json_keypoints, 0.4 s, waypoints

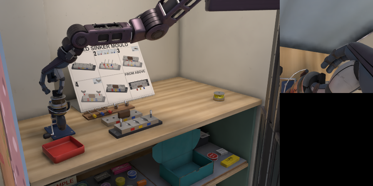R 605 -67 169, 0 0 -100, 99 17 0, 30, tips 17 20 104, 20 63 105, 5 63 105, -8 34 56, -18 33 50. Base. Camera 128 683 422, 22 -93 -31, -97 -23 -3
{"arm": {"points": [605.1, -66.5, 289.4, 580.5, -70.9, 169.3, 630.2, -62.4, 169.4], "thumb": [17.5, 19.5, 104.1], "index": [19.8, 62.6, 105.2], "middle": [5.2, 62.7, 105.3], "ring": [-8.2, 33.7, 55.9], "little": [-18.2, 32.7, 50.4]}, "base": [0.0, 0.0, 0.000]}

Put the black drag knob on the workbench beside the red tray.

{"arm": {"points": [610.6, -78.2, 289.1, 583.8, -83.1, 169.0, 637.9, -73.7, 169.1], "thumb": [13.0, 15.1, 104.6], "index": [19.8, 62.9, 105.3], "middle": [5.1, 62.0, 105.2], "ring": [-8.3, 33.8, 55.4], "little": [-18.0, 32.7, 50.5]}, "base": [0.1, -0.1, 0.000]}
